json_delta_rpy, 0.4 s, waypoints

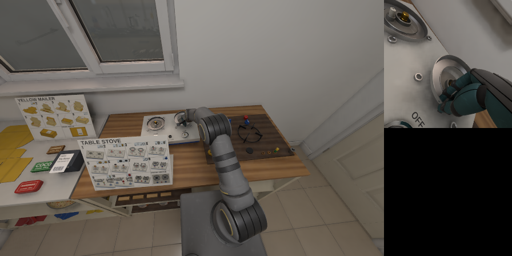R 635 142 87, 0 1 -100, 97 24 0, 0, tips 10 33 105, 18 44 105, 2 43 104. Base. Head -6 49. Camera 17 151 755, 66 -7 -75, -10 -100 0

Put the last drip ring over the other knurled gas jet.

{"arm": {"position": {"x": -3.6, "y": -0.9, "z": -10.2}, "rotation": {"roll": -0.1, "pitch": 0.3, "yaw": 0.0}, "thumb": {"thumb_x": 1.8, "thumb_y": 17.5, "thumb_z": -7.2}, "index": {"index_x": -1.0, "index_y": -8.0, "index_z": -3.3}, "middle": {"middle_x": 2.0, "middle_y": -6.9, "middle_z": -3.2}}, "base": {"forward": 0.0, "left": 0.1, "turn_left": 0.0}}
